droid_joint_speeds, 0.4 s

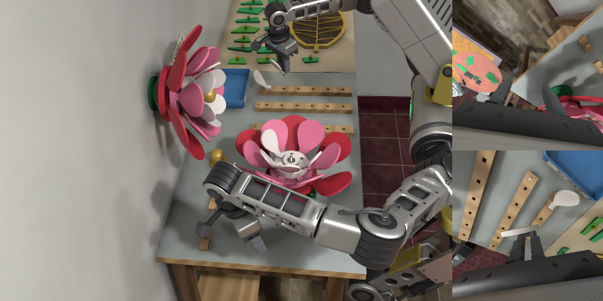R joints 114 46 -115 78 105 -94 -25, 499 -327 145, -9 -11 -99, 80 -61 -1, 12. L joints 131 62 -124 79 -62 106 52, 415 407 212, -19 -14 -97, 61 -79 0, 60. Torso joints 308. Base. Camera 210 1012 1086, 27 -67 -69, -95 -28 -10

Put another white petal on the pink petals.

[0.14, -0.23, 0.25, 0.66, 0.03, 0.03, -0.96, 0.92, 0.00, 0.00, 0.00, 0.00, 0.00, 0.00, 0.00, 0.45, 0.002, 0.000, 0.000, 0.000]
